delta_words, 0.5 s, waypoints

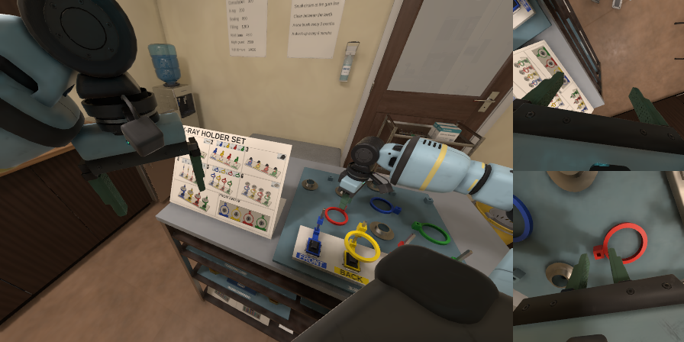R 316 448 424, 0 100 0, -75 0 -66, 32. L -154 197 207, 0 100 0, -89 0 -45, 110. Base. Camera 1358, 0 59 81, 100 0 0

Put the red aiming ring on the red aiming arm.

R down 14 tipaway 0 L right 0 B500500500
